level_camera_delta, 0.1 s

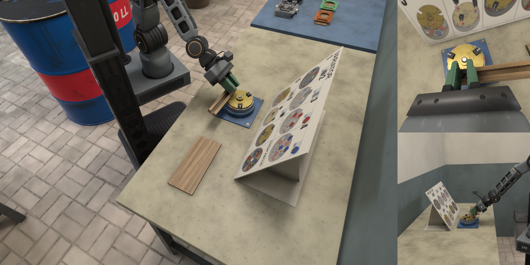R 92 610 674, 65 61 -44, -56 0 -83, 15. Base. Camera 706, -4 79 61, 100 5 0

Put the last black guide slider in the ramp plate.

R500512500500500500485 B500500500
